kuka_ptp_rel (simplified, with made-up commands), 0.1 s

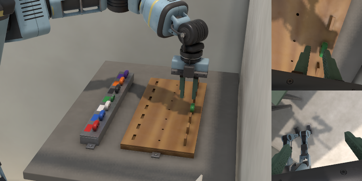R joints 28 127 27 123 -45 89 -138, 331 -320 332, 0 0 -100, 0 -100 0, 110. L joints -44 114 57 71 -78 78 -55, 522 565 77, -1 0 -100, 83 55 0, 26. Torso joints 400. Base. Camera 1327 -462 720, -64 63 -44, 70 72 1

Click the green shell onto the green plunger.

L: PTP_REL {A1 -0.60, A2 0.49, A3 -0.07, A4 -0.87, A5 0.39, A6 -0.45, A7 -0.45}
